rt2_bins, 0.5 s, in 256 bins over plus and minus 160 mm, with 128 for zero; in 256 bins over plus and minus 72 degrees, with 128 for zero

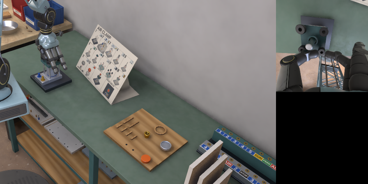R 402 276 164, 1 0 -100, 22 -97 0, 19, tips 0 -22 158, 30 109 170, 0 20 160, -30 111 168. Camera -98 -1224 1187, 48 63 -61, 84 -54 10

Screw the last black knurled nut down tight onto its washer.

0 128 129 129 128 129 214 219 128 127 128 128 133 124 128 129 128 128 137 122
